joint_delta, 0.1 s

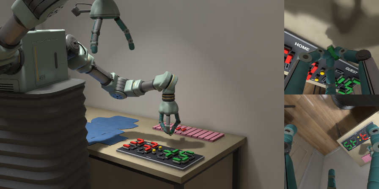R joints 119 23 -78 103 -106 133 129, 383 -65 506, 0 0 -100, 0 100 0, 142, tips 0 -82 147, 71 41 147, -71 41 147. L joints 24 47 -17 96 100 -132 -72, 442 423 73, 0 0 -100, 74 68 0, 5, tips 0 14 145, 4 -7 143, -6 -7 143. Torso joints 456. Base. Camera 898 -1109 590, -35 91 -21, 94 35 -3

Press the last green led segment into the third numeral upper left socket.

L524459463530515451332536t500465474i467524460m534523462 B500500500
